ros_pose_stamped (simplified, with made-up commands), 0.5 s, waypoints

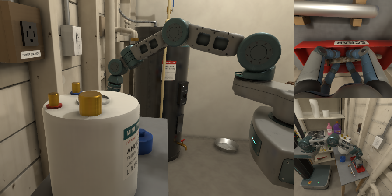R 736 -99 26, 17 13 -98, 42 89 19, 30, tips 0 -23 155, 24 0 156, 0 26 156, -25 0 156. Camera 262 591 399, 36 -89 -29, -92 -38 4
pose: {position: {x: 0.7365, y: -0.0994, z: 0.0257}, orientation: {x: 0.222, y: 0.969, z: 0.083, w: 0.071}}
gripper: {position: 0.0299}
thumb: {thumb_x: 0.0000, thumb_y: -0.0234, thumb_z: 0.1552}
index: {index_x: 0.0241, index_y: 0.0000, index_z: 0.1565}
middle: {middle_x: 0.0000, middle_y: 0.0256, middle_z: 0.1565}
ring: {ring_x: -0.0250, ring_y: 0.0000, ring_z: 0.1562}

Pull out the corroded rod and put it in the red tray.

pose: {position: {x: 0.7366, y: -0.0995, z: 0.0413}, orientation: {x: 0.225, y: 0.968, z: 0.085, w: 0.075}}
gripper: {position: 0.0320}
thumb: {thumb_x: 0.0000, thumb_y: -0.0242, thumb_z: 0.1547}
index: {index_x: 0.0250, index_y: 0.0000, index_z: 0.1563}
middle: {middle_x: 0.0000, middle_y: 0.0264, middle_z: 0.1562}
ring: {ring_x: -0.0254, ring_y: 0.0000, ring_z: 0.1558}
